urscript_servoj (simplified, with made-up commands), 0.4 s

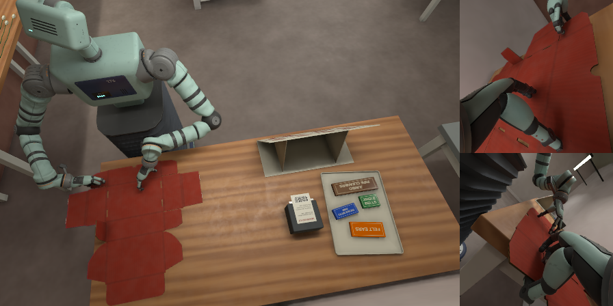R joints 11 47 -19 108 113 -74 -45, 369 -181 -5, 3 30 -95, 10 95 30, 31, tips 13 9 91, 13 70 91, 5 36 62. L joints 32 36 -48 123 51 -84 50, 391 53 13, 1 -1 -100, -73 69 -1, 81, tips 13 11 103, 18 -89 104, 3 -89 104. Torso joints 226. Base. Camera 821 407 1053, -43 3 -90, 16 99 -4
right: servoj([0.1973, 0.8117, -0.3273, 1.8872, 1.9798, -1.2988, -0.7934])
right: rq_move(156)
right: set_thumb([0.013, 0.009, 0.091])
right: set_index([0.013, 0.070, 0.091])
right: set_middle([0.005, 0.036, 0.062])
left: servoj([0.5602, 0.6333, -0.8358, 2.1409, 0.8924, -1.4607, 0.8677])
left: rq_move(0)
left: set_thumb([0.013, 0.011, 0.103])
left: set_index([0.018, -0.089, 0.104])
left: set_middle([0.003, -0.089, 0.104])
set_torso([0.226])
set_base([0.000, 0.000, 0.0000])

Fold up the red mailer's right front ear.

right: servoj([0.1599, 0.8201, -0.2429, 1.9549, 2.1020, -1.2592, -0.8039])
right: rq_move(154)
right: set_thumb([0.012, 0.009, 0.091])
right: set_index([0.013, 0.070, 0.092])
left: servoj([0.5715, 0.6271, -0.8434, 2.1138, 0.9165, -1.4708, 0.8647])
left: set_thumb([0.013, 0.010, 0.103])
left: set_index([0.018, -0.090, 0.104])
left: set_middle([0.005, -0.090, 0.107])
set_base([0.000, 0.000, 0.0001])
